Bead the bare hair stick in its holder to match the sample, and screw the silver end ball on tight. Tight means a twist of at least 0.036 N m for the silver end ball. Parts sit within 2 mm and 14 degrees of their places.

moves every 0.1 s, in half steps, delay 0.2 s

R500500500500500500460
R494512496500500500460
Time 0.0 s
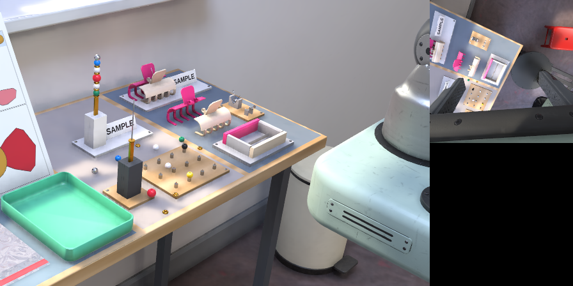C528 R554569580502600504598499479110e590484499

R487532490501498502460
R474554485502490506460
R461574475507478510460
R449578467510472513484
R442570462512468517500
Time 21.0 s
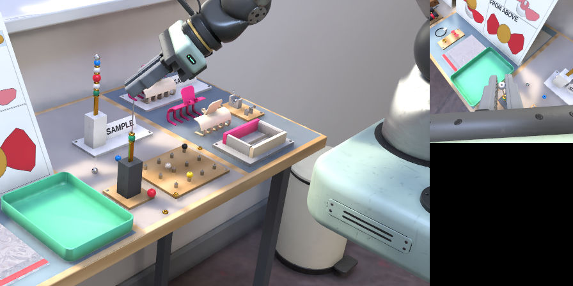C528 R478614495427568488483500599010e553494477

R500518500
R500530500
R500544500
R500554500
R500554500
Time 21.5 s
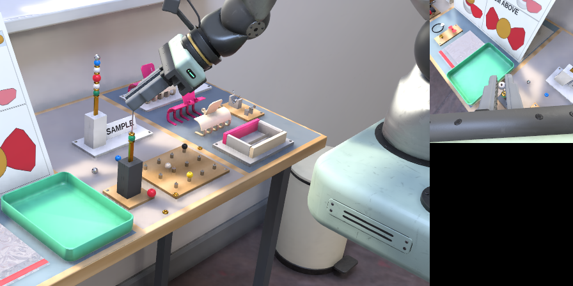C528 R478622495427568488483500599010e544499475

R500538500
R500520500
R500508500
hold
hold
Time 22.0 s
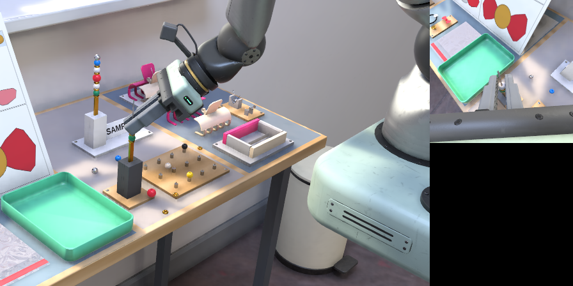C528 R478631495427568488484500599010e535506473

R500500500500500500512
hold
hold
hold
R504500498
R516502502
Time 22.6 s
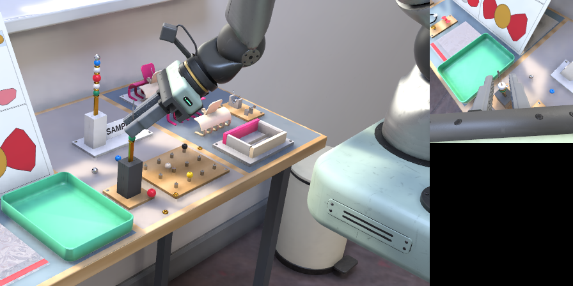C528 R478631495427568488484500599022e535506473

R531508506500498500500
R545532504501492497500
R551556498501488497497
R545570483501486497500e435572480
R539574468500484496500e435592441
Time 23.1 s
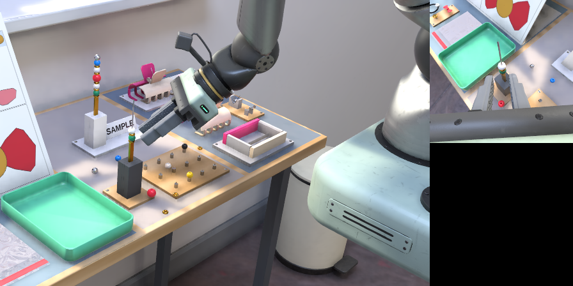C528 R487637495429569484478500598021e529512474

R529564457500486496500e451592416
R521550456501490497500e470580415
R514536468502494499500e485560435
R507526480500496500500e492540460
R502512490e497520482
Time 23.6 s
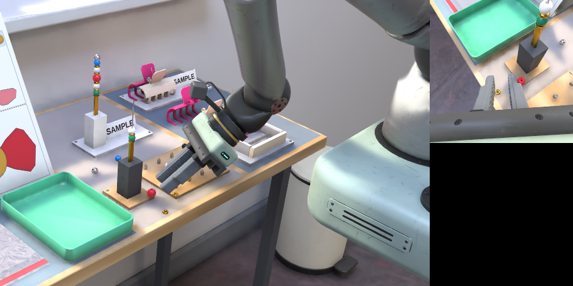C528 R495653485433571477468500595019e518534456

hold
hold
hold
R500518500e493528483
R501534502e486556467
R500532500e488550477
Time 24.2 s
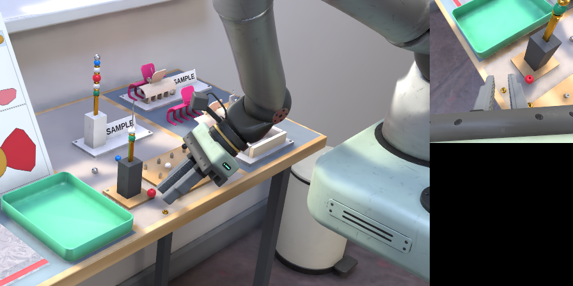C528 R495655484433571476467500594019e517539452

R500524500
R500516500
R500508500
R500502500
R500502500
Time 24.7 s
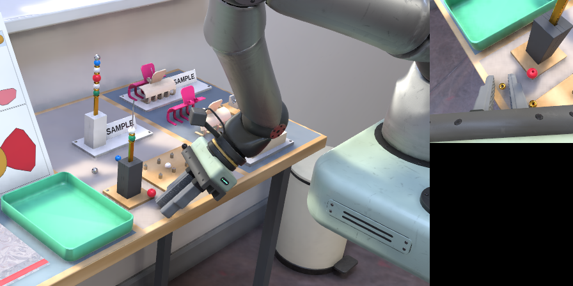C528 R495662484433571476467500594019e514548449

R500502500500500500488
hold
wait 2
R498500501
R494484502
R488464503500502500500
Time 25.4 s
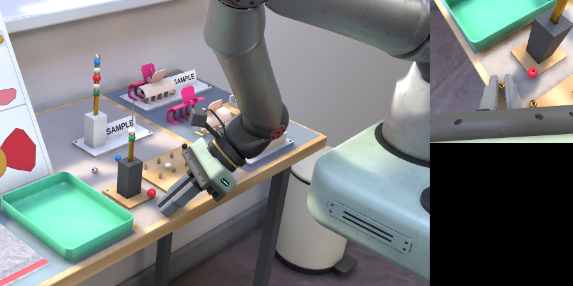C528 R495662484433570476467500594009e514548449

R480440504500506500500
R471420504501508497500
R469410504501512497500
R470406502500514500500
R472404501500514500500
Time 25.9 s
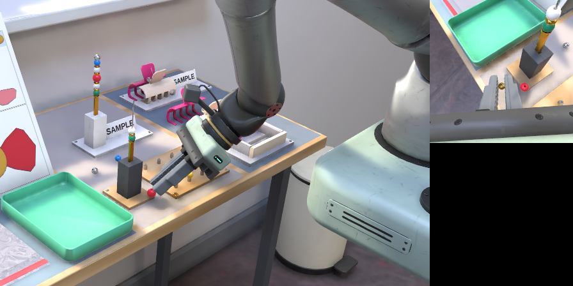C528 R490647485433571480471500596009e526525449

R475404502500514500500
R477404508500512500500
R478406516500512500500
R478422529501510502500e573442543
R477444538501508502500e542466537
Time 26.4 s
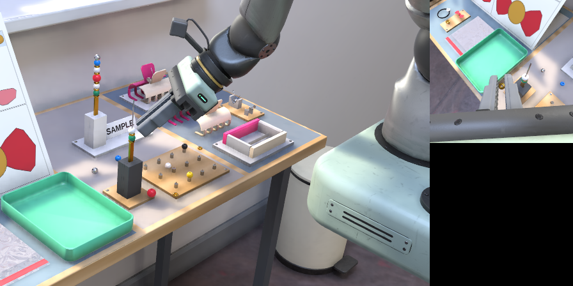C528 R483620487431571489484500599009e552498458

R477472534e510488524
R482494525e487502510
R488502512e486506502
hold
hold
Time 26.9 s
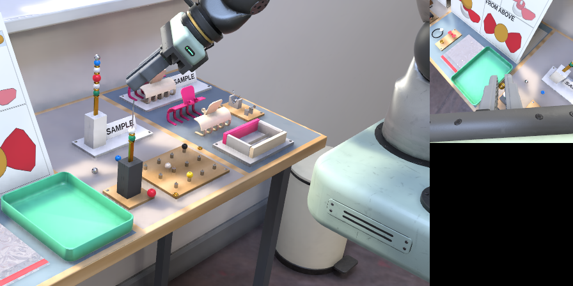C528 R477610495430571492489500599009e556494464

hold
R504514498
R506526499
R503524501
R503518501
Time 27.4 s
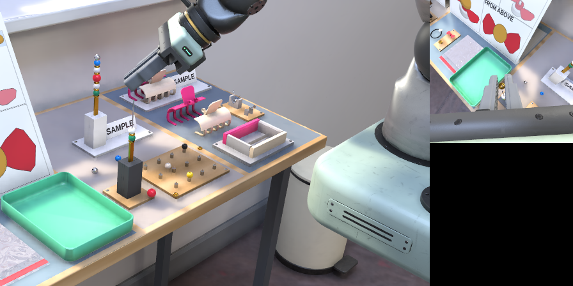C528 R478612495430571492489500599009e553496462

R502516499
R499518498
R500528500
R500536500
R500542500
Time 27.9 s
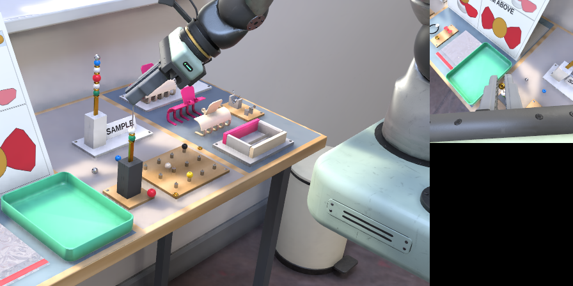C528 R478618495430571492489500599009e546501459

R500542500
R500532500
R500518500
R500508500
hold
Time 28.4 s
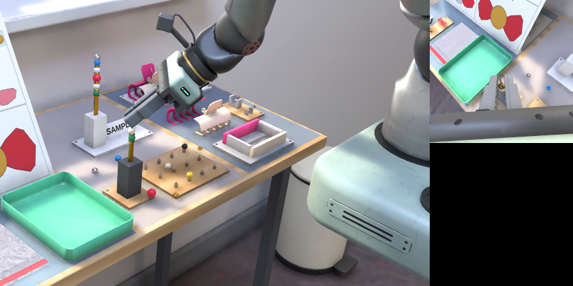C528 R478628495430571492489500599009e537509456

hold
R500500500500500500517
hold
hold
hold
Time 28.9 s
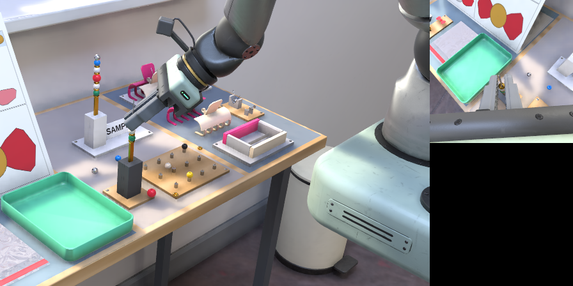C528 R478628495430571492489500599026e537510456

R502500499
R515504500500504500500
R529510501499508498500
R538528501499516498500
R539550501500526500500
R530562500500530500500
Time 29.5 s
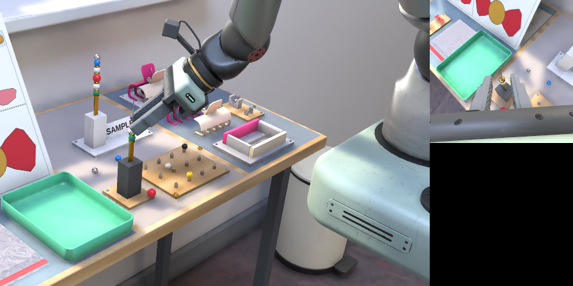C528 R482630495430571495493500600026e536511453

R522566501500530500500
R512564502501528502500
R503558497501524502500
R498544496501518502500
R497528499501510502500
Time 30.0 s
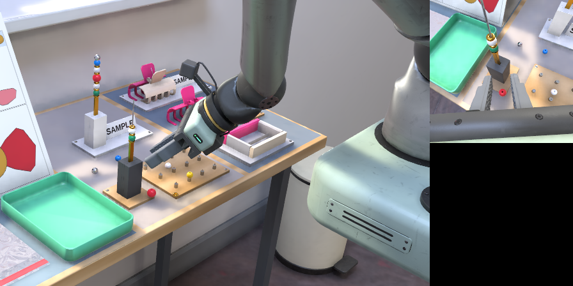C528 R489647495431571514520500598026e528530439

R497514499
hold
hold
R500516500
R499532503
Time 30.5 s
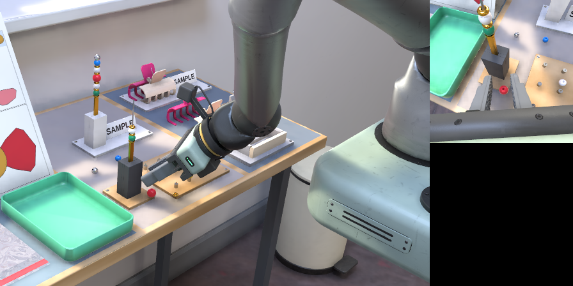C528 R488653495431570519527500596026e527535436

R498532501
R500524500
R500516500
R500508500
hold
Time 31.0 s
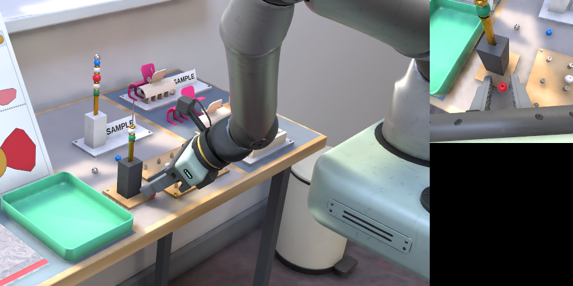C528 R488659495431570519527500596026e524543435

hold
R500500500500500500484
hold
hold
hold
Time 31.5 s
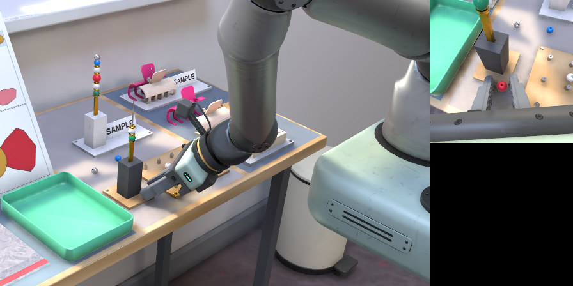C528 R488660495431570519527500596015e523543435

R501498497
R504484494
R505466487500502500500
R509442475500506500500
R507424466502508499500
R502414464502510499500
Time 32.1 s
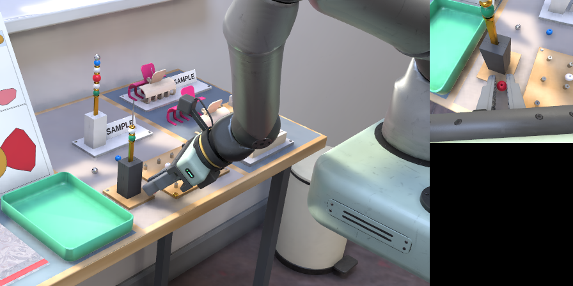C528 R489655493431570520528500596014e530534433

R495410467500512500500
R486408478500514500500
R478406490500514500500
R470410511500512500500
R465418530500508500500
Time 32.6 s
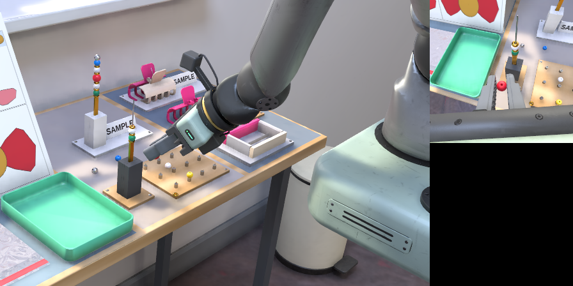C528 R488630485434570527538500592014e556508434

R464432544
R470450546501502502500
R475472537
R481488526
R488496514
